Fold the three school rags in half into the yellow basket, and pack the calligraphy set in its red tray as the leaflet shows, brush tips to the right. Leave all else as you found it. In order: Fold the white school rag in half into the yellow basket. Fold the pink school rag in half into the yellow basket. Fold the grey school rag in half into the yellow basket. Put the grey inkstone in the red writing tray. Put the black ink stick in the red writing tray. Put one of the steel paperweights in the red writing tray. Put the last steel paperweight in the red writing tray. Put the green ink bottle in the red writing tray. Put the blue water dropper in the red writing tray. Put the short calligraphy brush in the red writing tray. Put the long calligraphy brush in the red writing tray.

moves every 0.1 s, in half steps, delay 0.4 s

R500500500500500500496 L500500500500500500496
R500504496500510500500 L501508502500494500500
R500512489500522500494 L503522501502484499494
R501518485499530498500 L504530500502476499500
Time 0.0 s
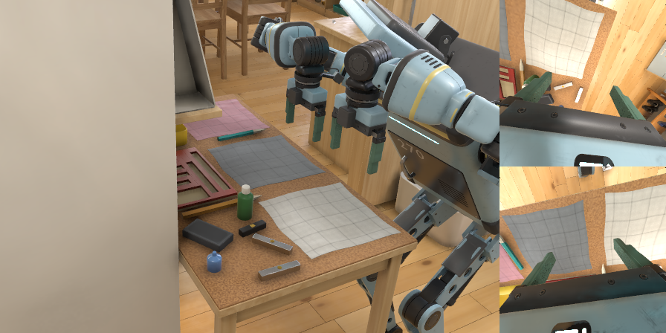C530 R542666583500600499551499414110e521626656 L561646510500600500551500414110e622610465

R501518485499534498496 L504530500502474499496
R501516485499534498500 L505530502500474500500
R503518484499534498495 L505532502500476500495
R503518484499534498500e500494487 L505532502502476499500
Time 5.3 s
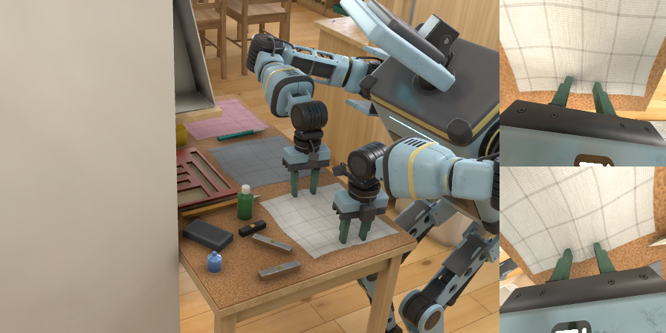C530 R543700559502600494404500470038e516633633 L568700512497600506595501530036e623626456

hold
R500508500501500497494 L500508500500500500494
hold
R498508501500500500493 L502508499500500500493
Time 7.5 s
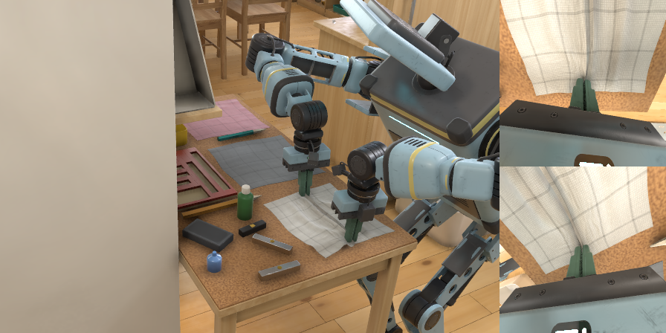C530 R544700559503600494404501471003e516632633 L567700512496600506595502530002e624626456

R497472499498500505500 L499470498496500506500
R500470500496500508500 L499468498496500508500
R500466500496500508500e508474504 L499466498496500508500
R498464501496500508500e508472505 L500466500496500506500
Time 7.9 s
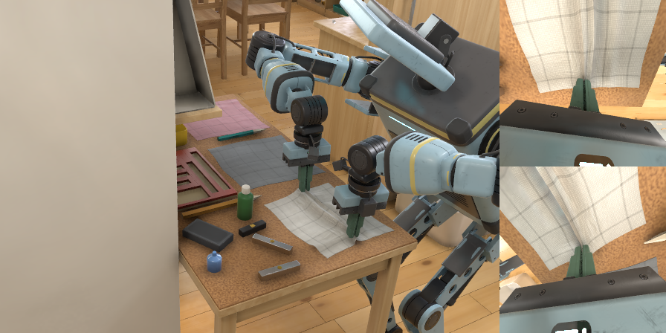C530 R544695559503600493404500471003e517630634 L567695512496600506595502530002e625624457

R498464501498500505500e508474505 L498464501496500506500
R500462500498500505500e507478506 L498462501496500506500
R500460500496500508500e507480506 L500460500496500508500e511502494
R500456500496500508500e509476507 L500456500496500508500e507512491
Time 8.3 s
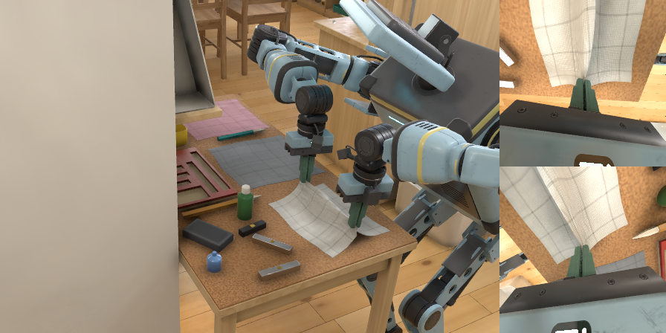C530 R543688558497599490405494471003e518625635 L567688512491600503595508530002e627620457

R500456500496500508500 L502456499496500506500e504508494
R500452500496500508500e506488504 L500452500496500506500e507496495
R500450500496500508500e501498502 L500452500496500508500e506494500
R500450500496500508500e503494501 L500450500496500508500e503496501
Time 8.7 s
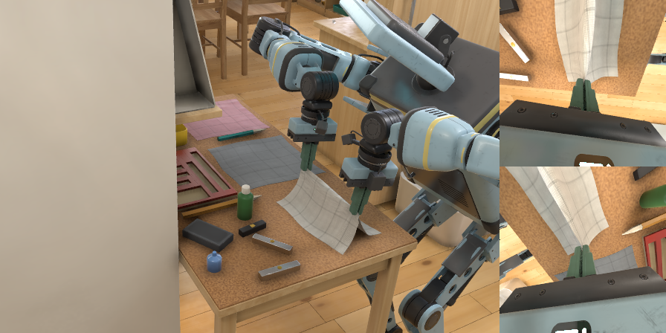C530 R543678558492599487405488471003e520620637 L567677512485599500594515529002e629619456

R500450500498500507500e504490500 L502450499496500506500e504490500
R500468500e500496500 L502470499
L500490500
R500502500500500500500
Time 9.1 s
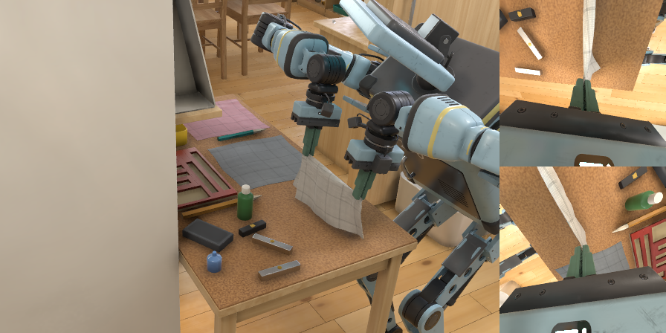C530 R543668559487598485406483471003e521618638 L567668512480598497594520529002e630619456

hold
hold
hold
hold
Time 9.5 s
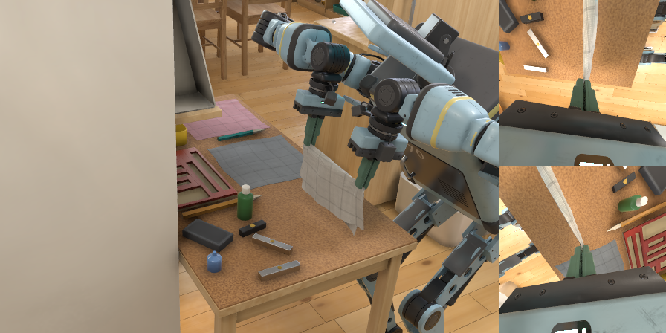C530 R544664559485598485406481471003e521617637 L567664512479598496593521529002e631617456

hold
hold
hold
hold
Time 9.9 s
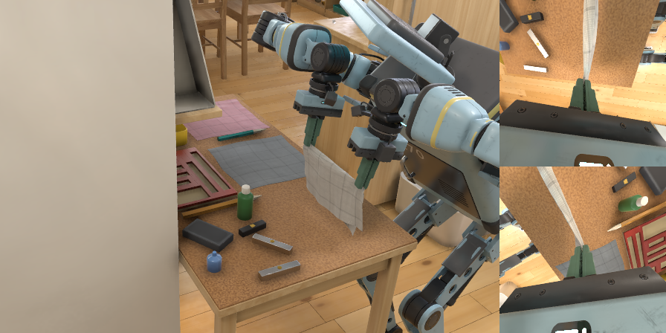C530 R544664559485598484406481471003e521617637 L567664512479598496593521529002e631617456

hold
hold
hold
hold
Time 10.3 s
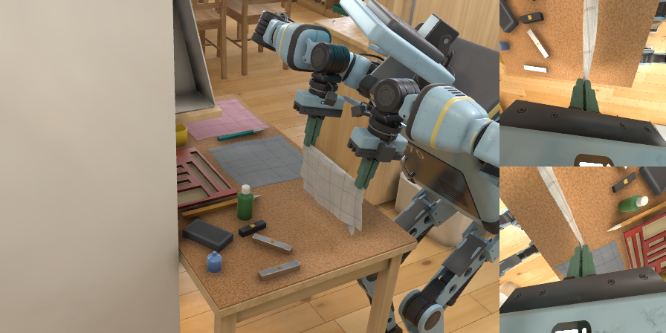C530 R544664559485598484406481471003e521617637 L567664512479598496593521529002e631617456

hold
hold
B500497499
B501493497
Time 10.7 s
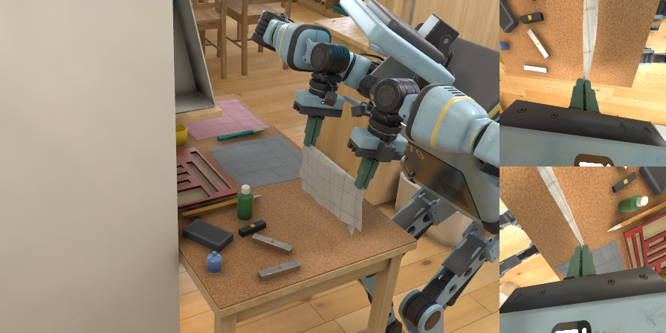C530 R544664559485598484406481471003e521617637 L567664512479598496593521529002e631617456

B502490495
B502486493
B502482492
B502479491
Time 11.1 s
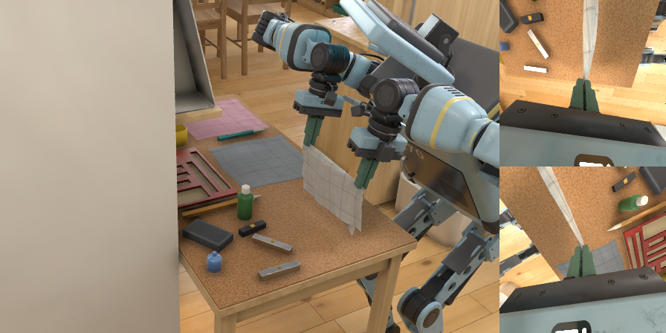C530 R543664560485598485406481471003e521617639 L567664513479598496593521528002e629617457

B503477489
B504474487
B504471486
B504468485
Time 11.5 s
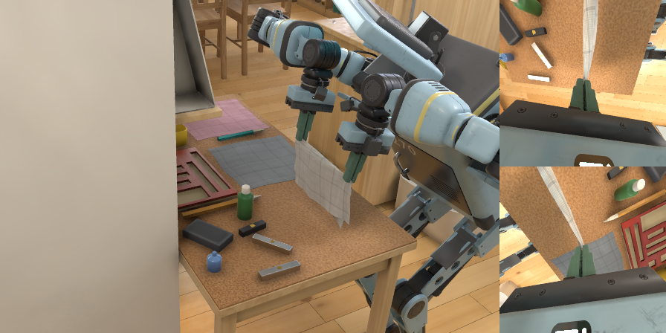C530 R538664568485598485405481474003e517617648 L560664521479598497594521526002e622617464

B504466484
B504465484
B504464483
B504463483
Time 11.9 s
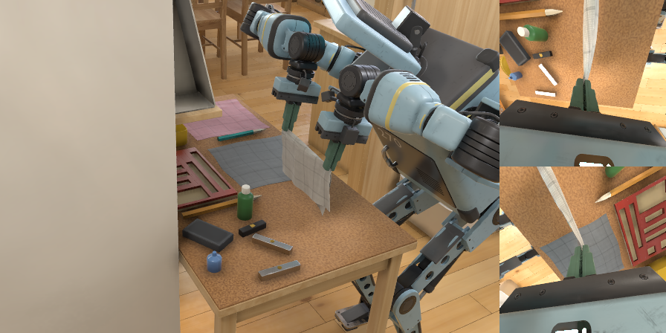C530 R529664583484598486404481478003e512617664 L549664535479598498595521522002e608617475

B504462482
B505461482
B505462482
B505463483
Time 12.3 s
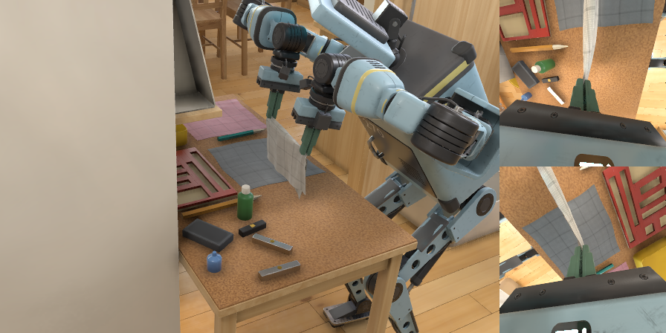C530 R519664602484598486403481483003e506617683 L537664553479598499596521517002e593617490

B504463483
B504464483
B504466484
B504469485
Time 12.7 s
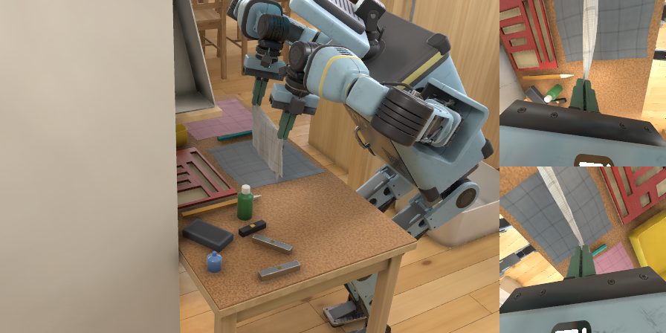C530 R509664623483598487403481488003e501617705 L524664573479598500597521512002e577617507

B504471486
B503473487
B503476489
B503479490
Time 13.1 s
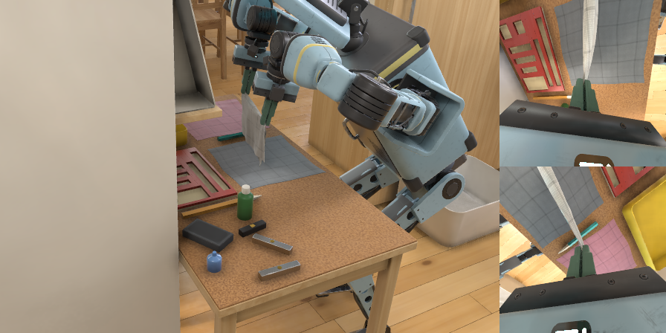C530 R502664642482598488402481493003e498617724 L514664591479598501597521507002e564617523

B502482492
B502485493
B501489495
B501493497
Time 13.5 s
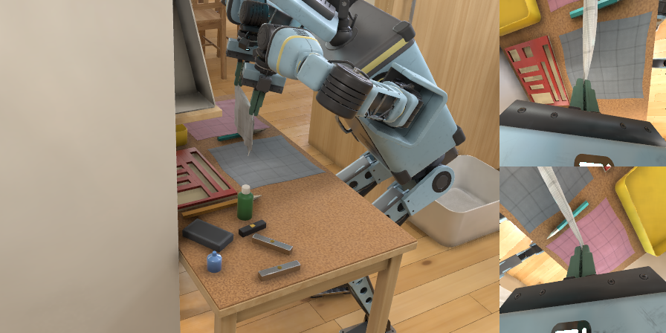C530 R497664656482598489402481496003e496617738 L508664605479598502598521504002e554617535

hold
hold
hold
hold
